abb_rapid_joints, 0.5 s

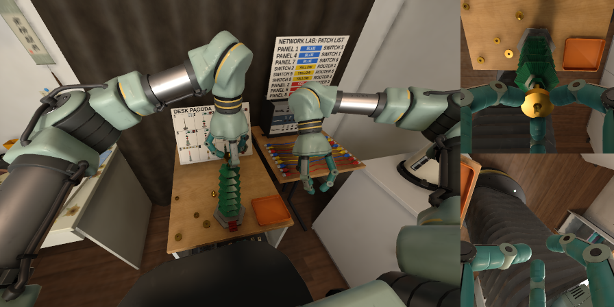R joints 115 58 -112 111 -100 136 4, 307 -315 260, -59 1 -80, -80 3 59, 22, tips 0 -16 133, 18 10 147, -18 11 146. L joints 102 -2 -75 87 -127 132 -17, 419 -98 316, -1 -1 -100, 49 -87 1, 29, tips 0 23 132, 19 -12 132, -20 -10 132. Torso joints 330. Base. Camera 108 -23 613, 73 -18 -66, -24 -97 0
T_ROB_R: MoveAbsJ [114.6,57.8,-112.3,111.4,-100.2,135.5,4.4], vmax, fine, tool0;
T_ROB_R: g_MoveTo 22.1;
T_ROB_R: Set_thumb [0.0,-15.8,132.7];
T_ROB_R: Set_index [18.1,10.0,146.8];
T_ROB_R: Set_middle [-17.9,10.6,146.4];
T_ROB_L: MoveAbsJ [101.6,-2.1,-74.6,86.8,-127.0,131.9,-16.9], vmax, fine, tool0;
T_ROB_L: g_MoveTo 29.0;
T_ROB_L: Set_thumb [0.0,23.0,131.8];
T_ROB_L: Set_index [18.9,-11.9,132.1];
T_ROB_L: Set_middle [-19.5,-10.3,132.4];
Set_torso [330.2];
Set_base [0.0,0.0,0.0];

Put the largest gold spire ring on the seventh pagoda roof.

T_ROB_R: MoveAbsJ [114.7,57.8,-112.3,111.5,-100.2,135.6,4.5], vmax, fine, tool0;
T_ROB_R: g_MoveTo 21.8;
T_ROB_R: Set_thumb [0.0,-16.1,132.8];
T_ROB_R: Set_index [17.6,9.5,147.6];
T_ROB_R: Set_middle [-18.2,10.0,146.3];
T_ROB_L: MoveAbsJ [98.2,-1.7,-75.7,89.4,-128.4,129.6,-14.3], vmax, fine, tool0;
T_ROB_L: g_MoveTo 13.9;
T_ROB_L: Set_thumb [0.0,21.0,131.8];
T_ROB_L: Set_index [14.9,-8.9,130.1];
T_ROB_L: Set_middle [-14.5,-8.3,129.4];
Set_base [0.1,0.0,0.0];
